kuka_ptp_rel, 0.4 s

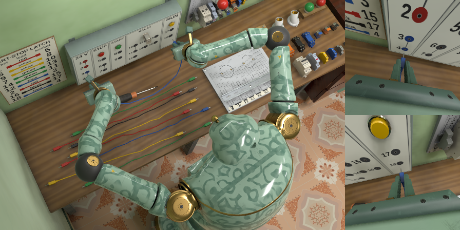R joints 127 34 -121 109 -142 77 -108, 619 -180 991, 67 -11 -73, -15 -99 1, 11. L joints 119 37 -123 95 -134 49 -122, 679 194 942, 68 -10 -73, -14 -99 1, 11. Torso joints 254. Base. Camera 17 493 2606, 21 -27 -94, -60 -79 10

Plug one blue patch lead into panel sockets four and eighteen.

R: PTP_REL {A1 -0.99, A2 -0.76, A3 0.39, A4 -3.69, A5 1.33, A6 -1.67, A7 -1.92}
R: GRIP(0.0)
L: PTP_REL {A1 -1.24, A2 -2.43, A3 0.66, A4 -5.25, A5 3.49, A6 -1.60, A7 -3.00}
L: GRIP(0.0)
